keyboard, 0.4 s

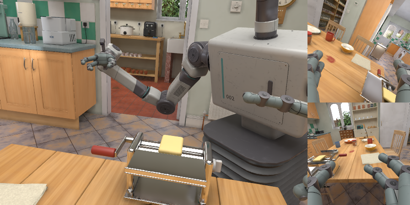R -209 160 827, -8 7 -99, -99 7 8, 68, tips 0 -54 149, 12 45 149, -12 17 149. L 176 131 265, -99 7 -12, -14 -38 91, 126, tips 0 75 145, 12 -74 147, -12 -74 147. Camera 1168, 2 34 94, 100 -6 0

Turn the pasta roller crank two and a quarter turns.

R> x33 thumb 0 11 -3 index 0 -5 -2 middle 0 -22 -13
